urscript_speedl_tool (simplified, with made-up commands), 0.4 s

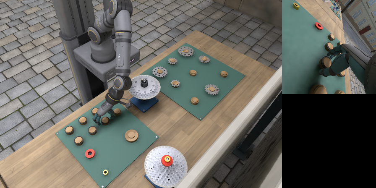R -161 871 571, -1 100 -1, -87 -1 -50, 51, tips 12 7 104, 18 71 105, 3 71 105. Base. Camera 892, 1 77 64, 100 -1 0

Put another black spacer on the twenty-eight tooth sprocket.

speedl(in_tool([0.000, 0.000, 0.000, 0.00, 0.00, 0.00]), a=5)
rq_move(124)
set_thumb([0.000, 0.012, 0.000])
set_index([0.000, -0.013, 0.000])
set_middle([0.000, -0.007, 0.003])
set_base([0.000, 0.000, 0.000])
